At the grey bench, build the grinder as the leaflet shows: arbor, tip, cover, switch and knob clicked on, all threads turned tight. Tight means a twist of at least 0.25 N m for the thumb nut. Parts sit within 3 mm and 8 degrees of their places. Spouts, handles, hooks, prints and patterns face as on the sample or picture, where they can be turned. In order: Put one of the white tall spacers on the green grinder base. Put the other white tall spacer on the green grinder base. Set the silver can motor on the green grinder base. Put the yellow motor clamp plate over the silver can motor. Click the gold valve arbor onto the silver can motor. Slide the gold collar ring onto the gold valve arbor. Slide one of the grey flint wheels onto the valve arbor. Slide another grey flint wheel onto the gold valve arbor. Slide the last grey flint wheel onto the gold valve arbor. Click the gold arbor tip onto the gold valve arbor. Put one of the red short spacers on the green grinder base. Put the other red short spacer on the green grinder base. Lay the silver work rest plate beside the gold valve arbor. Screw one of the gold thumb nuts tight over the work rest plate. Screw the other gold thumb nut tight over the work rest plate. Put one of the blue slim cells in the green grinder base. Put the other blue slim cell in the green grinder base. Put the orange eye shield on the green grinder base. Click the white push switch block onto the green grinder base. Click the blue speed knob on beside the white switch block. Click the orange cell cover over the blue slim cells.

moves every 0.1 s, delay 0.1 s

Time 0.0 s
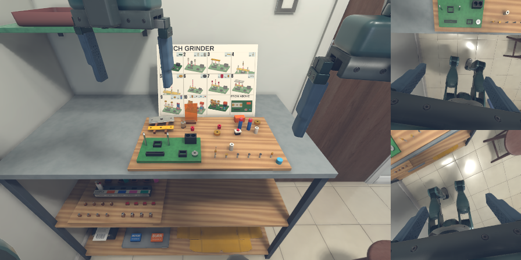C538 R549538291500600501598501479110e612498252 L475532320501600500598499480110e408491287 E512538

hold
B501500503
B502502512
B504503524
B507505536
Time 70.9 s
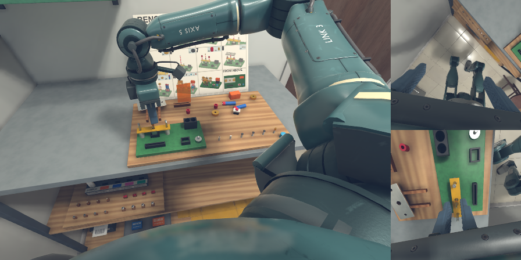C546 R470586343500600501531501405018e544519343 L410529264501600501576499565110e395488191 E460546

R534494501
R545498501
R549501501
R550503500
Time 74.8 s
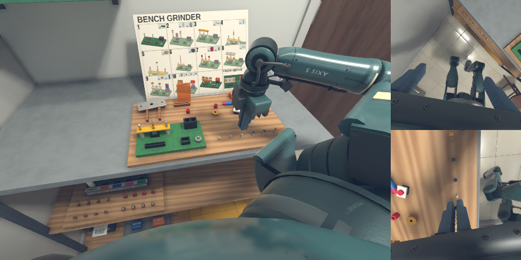C546 R535596345501600501531501405006e604546312 L410529264501600501576499565110e395488191 E460546

R455480499
R452484499
R451487500e459469532
R451489500
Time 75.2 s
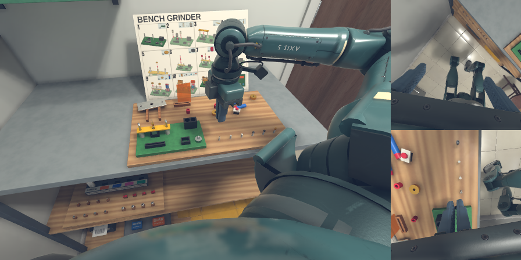C546 R515587344501600501531500405006e591535327 L410529264501600500576499565110e395488191 E460546

R451491499
R450494498
R449495499
R450496500e451484513
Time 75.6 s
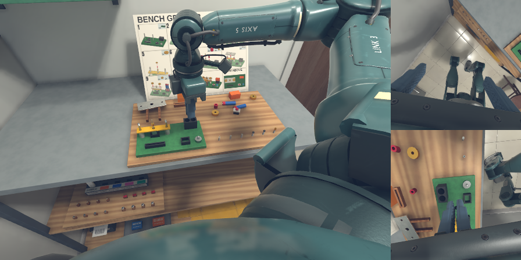C546 R493584344501600501531500405006e571524337 L410529264501600500576499565110e395488191 E460546

R451499500e452486509
R455502500
R466505500
R478507500500500501500
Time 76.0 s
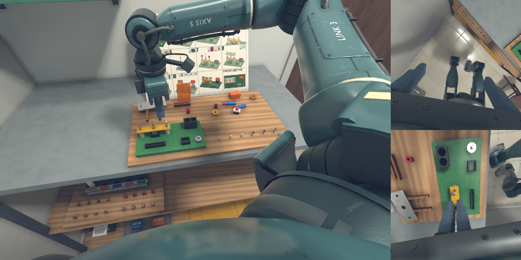C546 R473584344501600501531501405006e550518342 L410529264501600500576499565110e395488191 E460546

R490506500
R498504500
R500503500
R501503500
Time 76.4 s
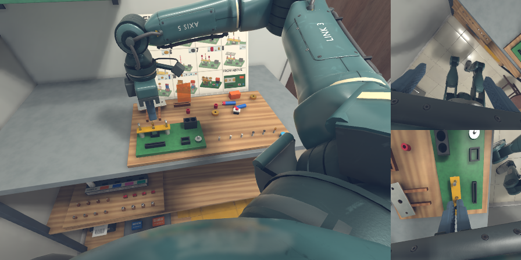C546 R469586344500600501531501405006e544519343 L410529264501600501576499565110e395488191 E460546

hold
hold
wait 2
R500500500500494500500
R500501500500489500500
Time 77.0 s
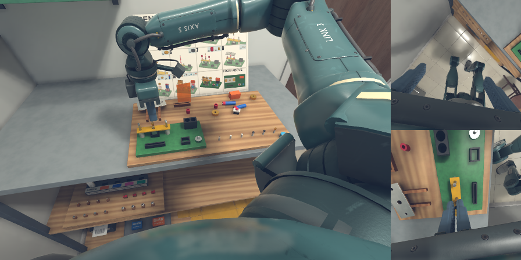C546 R469587344500600501531501405006e544519343 L410529264501600501576499565110e395488191 E460546

R500503500500492500500
R500505500
hold
hold
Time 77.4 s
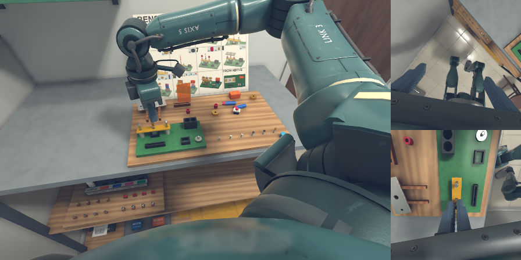C546 R469588344500600501541501409006e544520343 L410529264501600501576499565110e395488191 E460546

hold
R500502500
R500505500
R500507500
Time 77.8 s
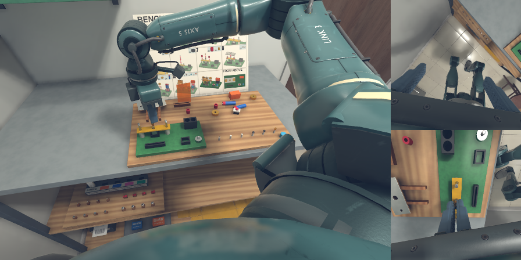C546 R469589344500600501541501409006e544520343 L410529264501600501576499565110e395488191 E460546

R500507500
R500505500
R500503500500500500510
hold
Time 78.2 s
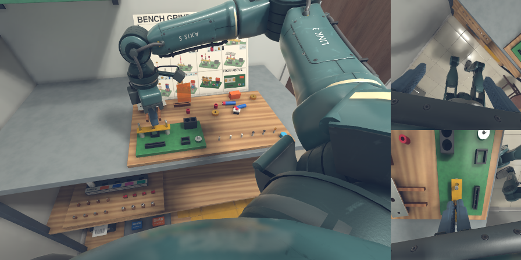C546 R469591344500600501541501409007e543521343 L410529264501600501576499565110e395488191 E460546

hold
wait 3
R500496500
R500492500
R500487500
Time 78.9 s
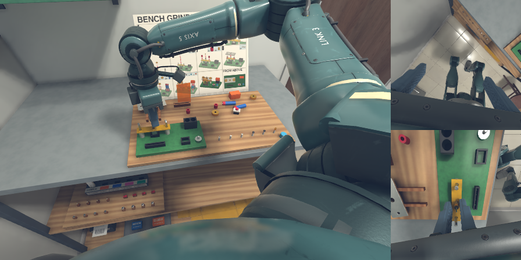C546 R469591344500600501541501409016e543521343 L410529264501600500576499565110e395488191 E460546

R501485500
R509486500
R520489501
R534494501500501500500e534498495
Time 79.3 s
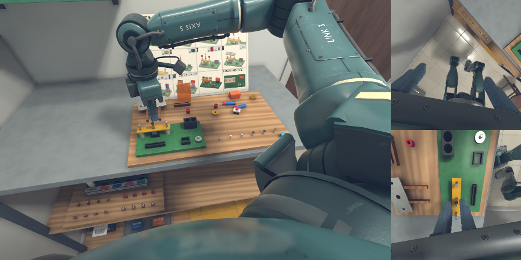C546 R471585344500600501541501409016e546519343 L410529264501600501576499565110e395488191 E460546

R543497501500502500500
R547500501500502500500
R549502502500502500500
R550504502499502499500
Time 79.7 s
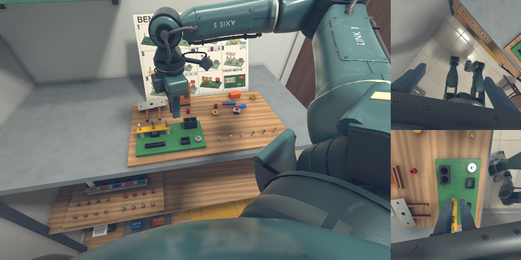C546 R488583344499600501539501408016e563521340 L410529264501600501576499565110e395488191 E460546

R549505501499502499500
R549506501
R549507501500502500500
R549508502
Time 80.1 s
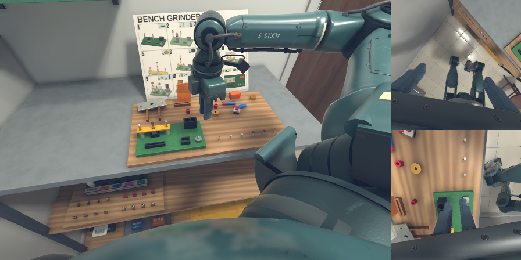C546 R510585345500600500536500407016e584530331 L410529264501600501576499565110e395488191 E460546

R548510502500502499500
R547512502500502499500
R546514502500502499500
R543518502e522526465
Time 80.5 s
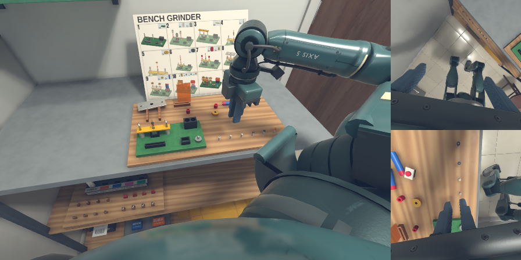C546 R531590346500600500533500406016e601542317 L410529264501600501576499565110e395488191 E460546

R537521501500502499500e517524468
R525520501
R513517501
R505511500
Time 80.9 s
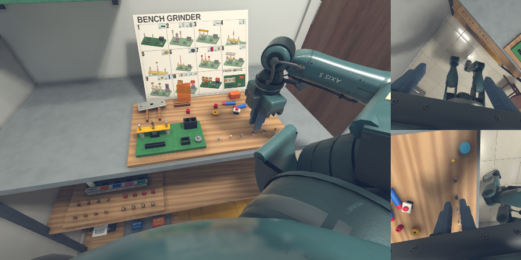C546 R547598346500600500531500405016e608552303 L410529264501600501576499565110e395488191 E460546

R501506500
hold
hold
hold
